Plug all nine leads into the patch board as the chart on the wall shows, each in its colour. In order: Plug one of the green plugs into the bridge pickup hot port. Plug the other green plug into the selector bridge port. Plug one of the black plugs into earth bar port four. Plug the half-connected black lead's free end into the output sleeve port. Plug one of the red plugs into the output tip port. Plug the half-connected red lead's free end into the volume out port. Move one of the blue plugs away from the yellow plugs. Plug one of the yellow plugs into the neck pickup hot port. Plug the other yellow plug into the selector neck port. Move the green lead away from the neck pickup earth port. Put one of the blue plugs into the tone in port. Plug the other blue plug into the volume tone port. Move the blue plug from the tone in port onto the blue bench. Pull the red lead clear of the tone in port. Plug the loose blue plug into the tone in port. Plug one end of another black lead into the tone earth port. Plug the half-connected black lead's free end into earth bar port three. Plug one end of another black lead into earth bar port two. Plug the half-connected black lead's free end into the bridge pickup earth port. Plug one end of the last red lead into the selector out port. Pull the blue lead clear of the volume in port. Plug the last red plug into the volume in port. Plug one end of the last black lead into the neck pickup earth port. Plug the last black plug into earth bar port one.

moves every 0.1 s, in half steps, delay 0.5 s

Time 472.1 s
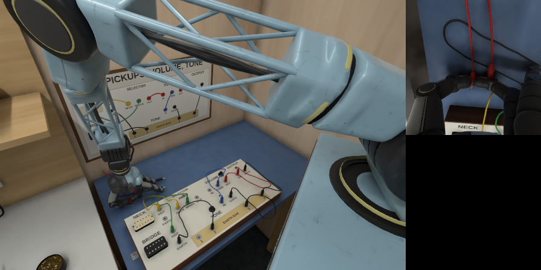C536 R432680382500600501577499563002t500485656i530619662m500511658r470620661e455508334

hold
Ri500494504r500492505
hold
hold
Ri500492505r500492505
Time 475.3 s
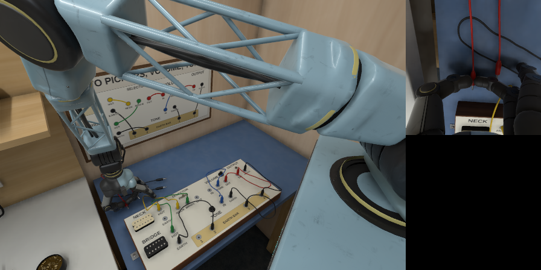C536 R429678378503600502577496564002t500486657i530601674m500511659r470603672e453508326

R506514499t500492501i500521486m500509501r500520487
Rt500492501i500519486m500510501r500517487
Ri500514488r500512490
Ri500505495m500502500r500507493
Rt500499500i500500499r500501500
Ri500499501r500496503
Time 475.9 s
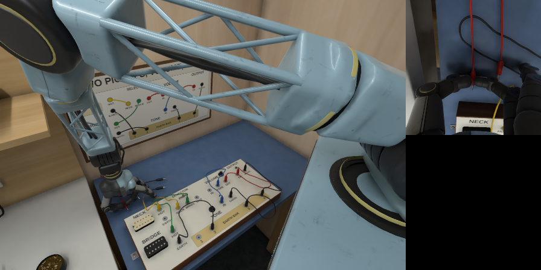C536 R428679377503600502576496564003t500485657i530607670m500511659r470610668e452509325

Rt500501500r500498502
Rr500499501
Ri500499501
hold
hold
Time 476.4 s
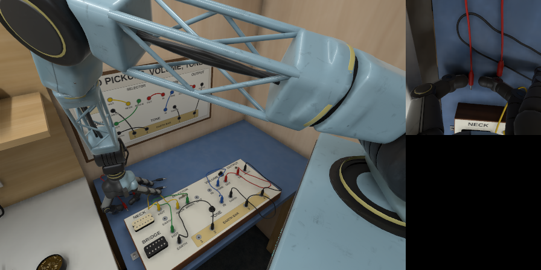C536 R429680377500600500577500564019t500477658i530625656m500520660r470627655e454508331

R499500502
R497500505e499502494
R493500507r500499501e497506493
R492500509
R491500511
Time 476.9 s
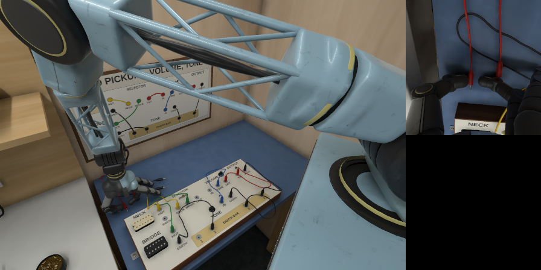C536 R429680377500600500577500564018t500478658i530625657m500520660r470625656e454508331

R493502512
R493502507
R498504503
hold
Rm500500501
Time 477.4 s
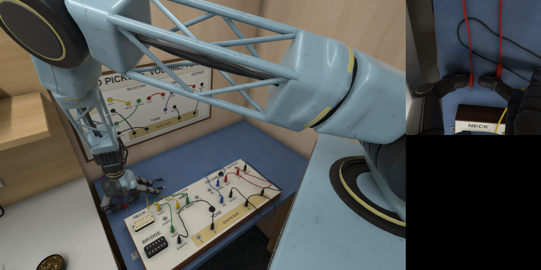C536 R428680379500600500577500564018t500478658i530625657m500520660r470625657e453509330

R500504500
Rt500499501
Rm500501501
hold
Rt500501501m500499501
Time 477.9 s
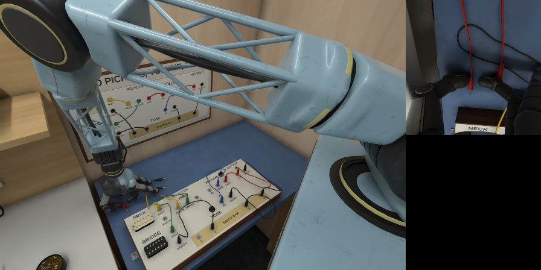C536 R427680380500600500577500563018t500478657i530625657m500519659r470625657e453510330

R497506501t500504501m500496501
hold
R497508501t500504500m500495500
Rt500504500m500495500
hold
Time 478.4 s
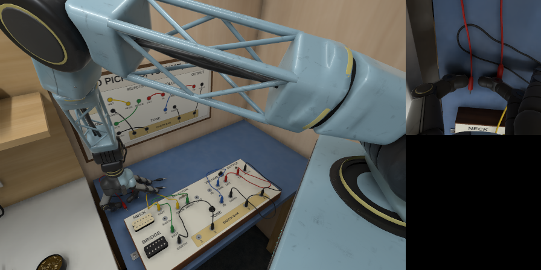C536 R427680380500600500577500563018t500478657i530625657m500519660r470625657e453510330

R500508500t500503501m500496501
Rt500501499i500499501m500496498r500498501
Rt500501499i500497502m500495498r500496503
Rt500502499i500497503r500495504
Ri500497503r500496504
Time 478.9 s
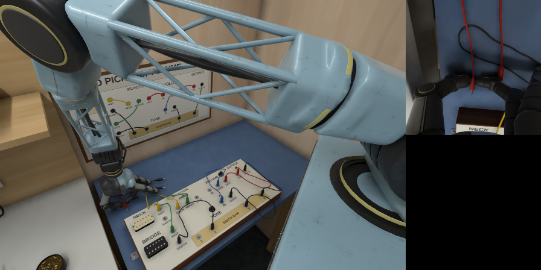C536 R426681380500600500577500563007t500483657i530625657m500513659r470625657e453511330

Ri500495504r500496504
Ri500498502r500494505
R500504500
R501498498
R499488497
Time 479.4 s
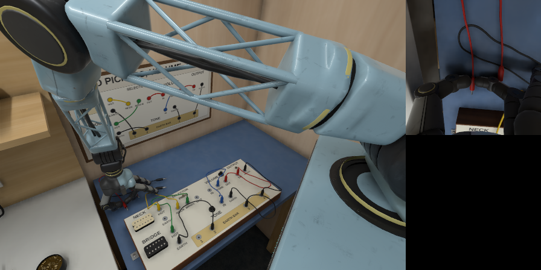C536 R426681380500600500577500563005t500484657i530623659m500512659r470624657e453511330

R498478499
R500468500
R502468501
R500480500
hold
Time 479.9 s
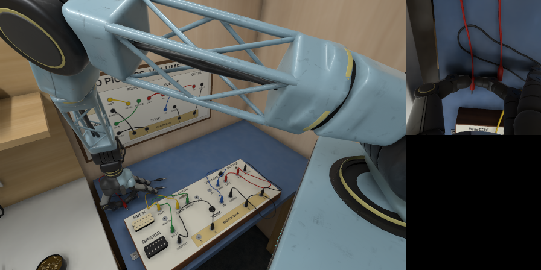C536 R426680380501600500577499563005t500484657i530620661m500512659r470620660e453510329

hold
hold
R501482498
R501460498
R502438501502498501500
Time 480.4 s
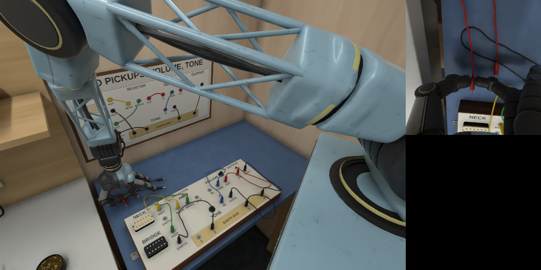C536 R426674380500600500577500564005t500484657i530620661m500512659r470618662e454505329

R502424504503496502500
R506406506505492503500
R509394508506488506500
R514388508507486507500e543404480
R516390512507486507500
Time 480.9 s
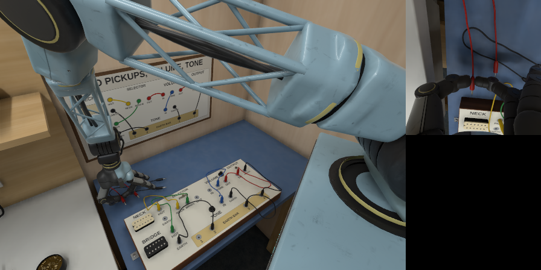C536 R426669380500600500577500564005t500484657i530620661m500512659r470618662e456499327

R517390515507486507500
R518390516507486507500
R520388517507486507500
R520388517507486507500
R520390517507486507500
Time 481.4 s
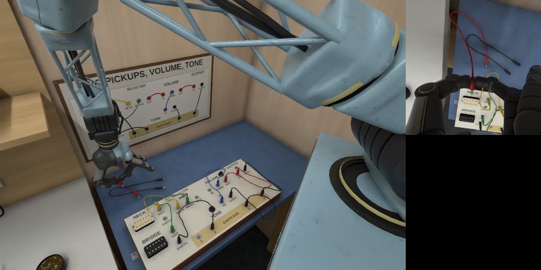C536 R428643382494600505571501571005t500484657i530620661m500512659r470618662e466475323

R520390517506486509500
R520390517506486509500
R519390519506486509500
R518390516506486509500
R517392518506486509500
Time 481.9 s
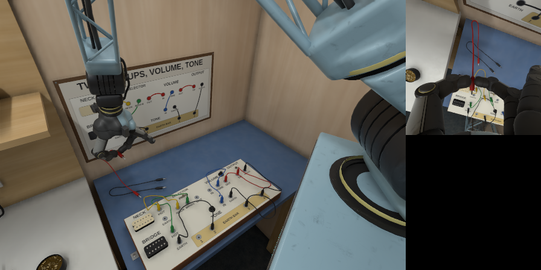C536 R432617385486598510562500578005t500484657i530620661m500512659r470618662e480456321

R518404516504486509500e577452487
R517416515504486509500e571462492
R511436512504486509500t500503499m500496499r500499501e563468501
R508452510506488509500i500499500m500495498r500498501
R504474505503492507500t500504498i500499501m500494497r500498502
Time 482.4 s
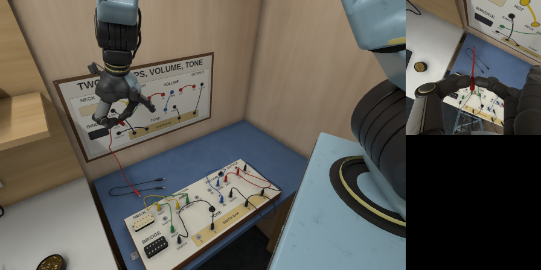C536 R437588390476596514551500586004t500484657i530620661m500512659r470618662e502436318

Rt500505498m500493497r500498502
R500500500i500501499m500492496r500498502
Rt500506497m500491495r500498501
Rt500506497m500490495
R505500503t500507496i500498502m500489494r500499501
